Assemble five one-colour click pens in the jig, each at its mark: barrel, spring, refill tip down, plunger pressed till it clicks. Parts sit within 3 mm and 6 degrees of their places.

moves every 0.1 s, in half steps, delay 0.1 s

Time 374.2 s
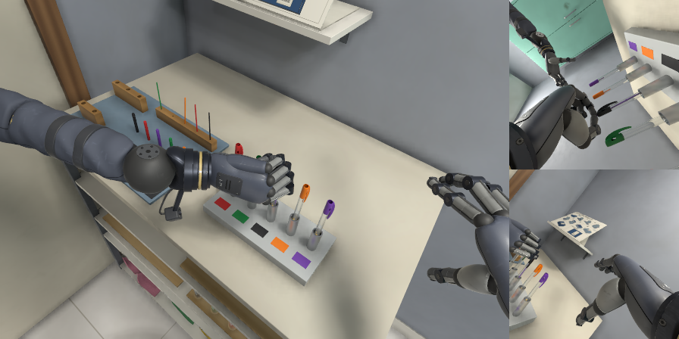C547 R565579301494568573494427568096t515488623i521606624m504606625r487607622l472604602e558542175 L521594340571513569430503572000t517462606i519448608m506457569r490459562l479460556e394576347

L500500500505500505500
L500500500501500508500
L500500500499500506500
L500498500495500505500
L498500498492500503500
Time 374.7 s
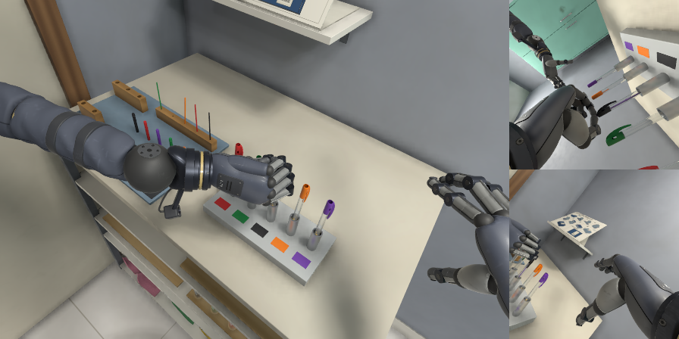C547 R565579301494568573494427568096t515488623i521606624m504606625r487607622l472604602e558542175 L521594340571514569430498572000t517462606i519448608m506457569r490459562l479460556e396573350

L498498500494500499500
L500500500495500495500
L500500502499500492500
L500500500501500494500e495512491
L500500500504500497500
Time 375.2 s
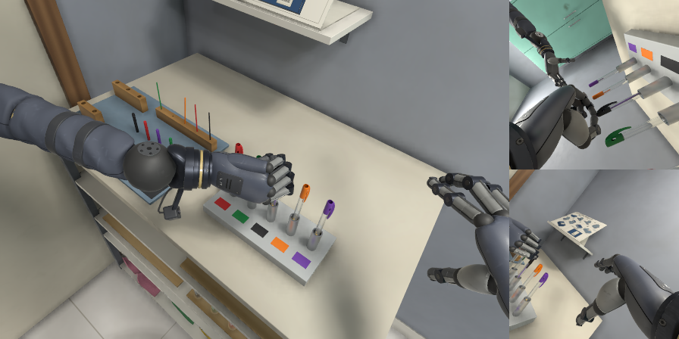C547 R565579301494568573494427568096t515488623i521606624m504606625r487607622l472604602e558542175 L521594340571515569430503572000t517462606i519448608m506457569r490459562l479460556e395575348

L500500498504500501500
L500498498
L500494500
L500492500
L500488500
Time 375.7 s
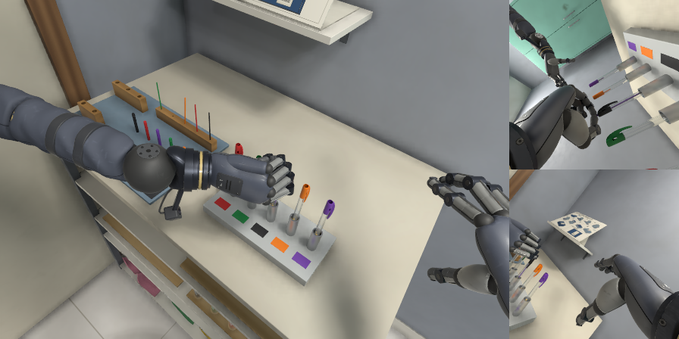C547 R565579301494568573494427568096t515488623i521606624m504606625r487607622l472604602e558542175 L521594340571514569430501572000t517462606i519448608m506457569r490459562l479460556e395574349

L498482500
L498480500
L500488500
hold
hold
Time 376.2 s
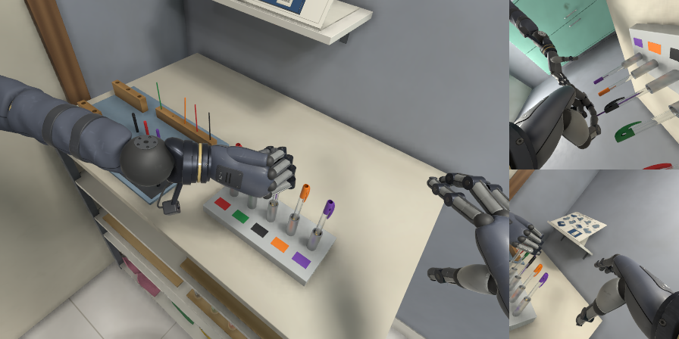C547 R565579301494568573494427568096t515488623i521606624m504606625r487607622l472604602e558542175 L521590340571514569430501572000t517462606i519448608m506457569r490459562l479460556e395572350

hold
L498508500501500506500
L498516500503500508500
L500516500503500506500
L502514500
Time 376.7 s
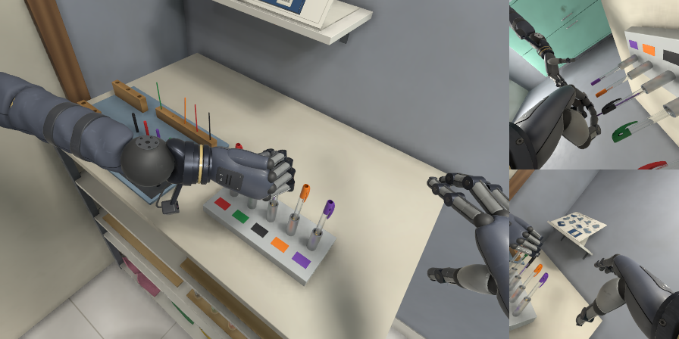C547 R565579301494568573494427568096t515488623i521606624m504606625r487607622l472604602e558542175 L521592340571515569430498572000t517462606i519448608m506457569r490459562l479460556e396571351

L500510500
L500508500
L500506500
hold
L500500500498500498500
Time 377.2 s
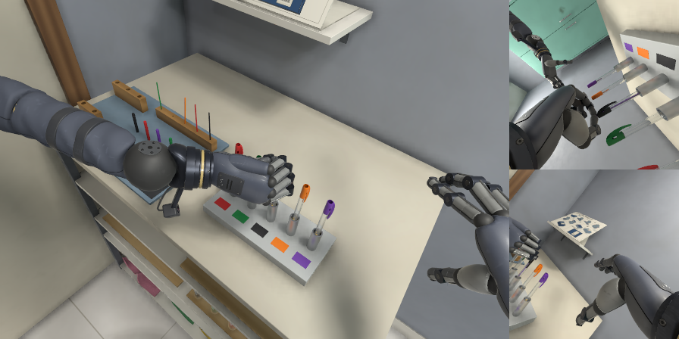C547 R565579301494568573494427568096t515488623i521606624m504606625r487607622l472604602e558542175 L521595340571516569430497572000t517462606i519448608m506457569r490459562l479460556e396572350

L500498500497500496500
L498500498497500494500
L498500500497500494500
L500500500497500494500
L500498500
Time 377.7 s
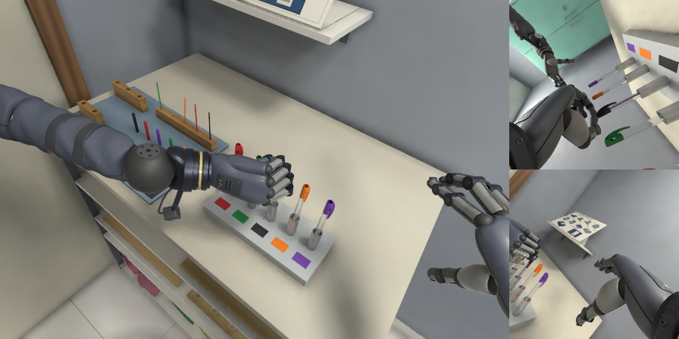C547 R565578301494568573494427568096t515488623i521606624m504606625r487607622l472604602e558542175 L521595340571515569430502572000t517462606i519448608m506457569r490459562l479460556e395575348

L500500498498500498500
hold
L500500500
hold
hold
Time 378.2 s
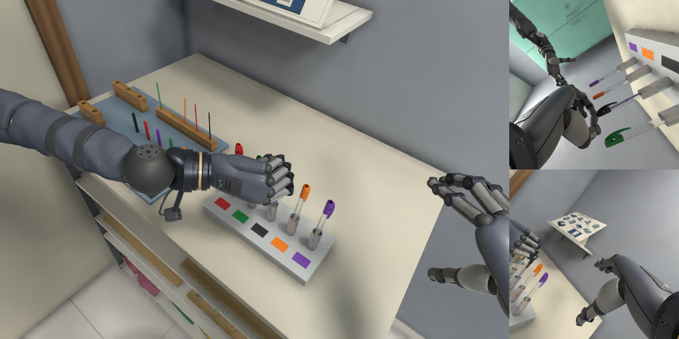C547 R565579301494568573494427568096t515488623i521606624m504606625r487607622l472604602e558542175 L521595340571515569430504572000t517462606i519448608m506457569r490459562l479460556e394576347

L500496500
L500494500
L500494500
L500492500
L498490500
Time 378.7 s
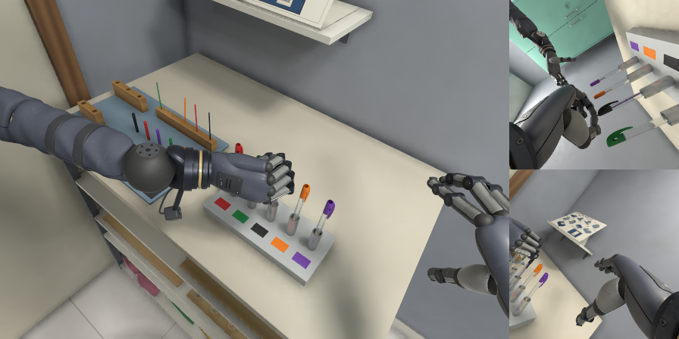C547 R565579301494568573494427568096t515488623i521606624m504606625r487607622l472604602e558542175 L521593340571514569430504572000t517462606i519448608m506457569r490459562l479460556e395575348

L498490500502500502500
L500488500
L500484500503500504500
L500490500
hold
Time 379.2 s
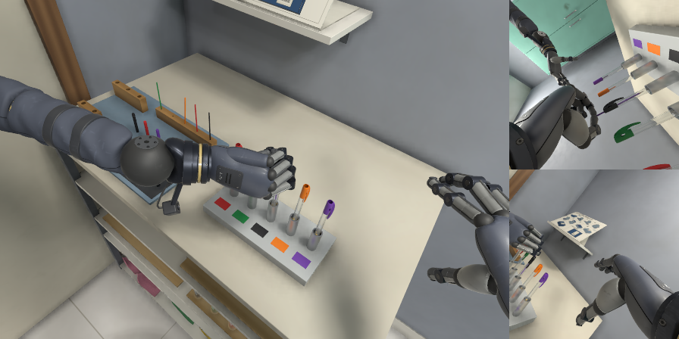C547 R565579301494568573494427568096t515488623i521606624m504606625r487607622l472604602e558542175 L521590340571514569430501572000t517462606i519448608m506457569r490459562l479460556e395572350

hold
hold
L498506500502500502500
L498512500503500506500
L500512500503500504500
L500510500
